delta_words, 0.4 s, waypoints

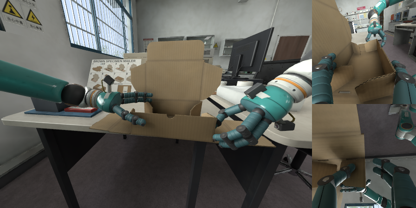R 159 152 232, -69 71 12, -16 0 -99, 41, tips 0 -29 146, 12 29 147, -12 29 146. L -35 116 318, 99 16 -6, -9 19 -98, 126, tips 0 75 146, 12 -74 147, -12 -75 146. Base. Head 7 18. Camera 184, 0 31 95, 100 0 0

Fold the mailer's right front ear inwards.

R left 52 down 1 away 3 open 2t500498500i500501500m500500500 L left 4 down 20 near 1 tipnear 6 ccw 1 tipleft 1 close 9t500500501i500500500m500515505 B500500500 E500500
